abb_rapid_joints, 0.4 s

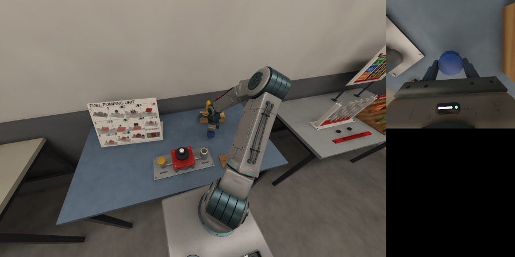R joints 47 46 35 111 -43 37 -42, 509 -161 56, 0 0 -100, 85 -53 0, 59. Torso joints 600. Base. Camera -1 127 759, 63 -19 -75, -29 -96 0
MoveAbsJ [46.7,45.9,34.9,110.9,-43.3,36.8,-41.7], vmax, fine, tool0;
g_MoveTo 59.1;
Set_torso [600.2];
Set_base [0.0,0.0,0.0];

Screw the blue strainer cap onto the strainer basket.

MoveAbsJ [56.0,42.4,47.5,119.8,-50.5,40.1,-72.9], vmax, fine, tool0;
g_MoveTo 49.1;
Set_torso [599.3];
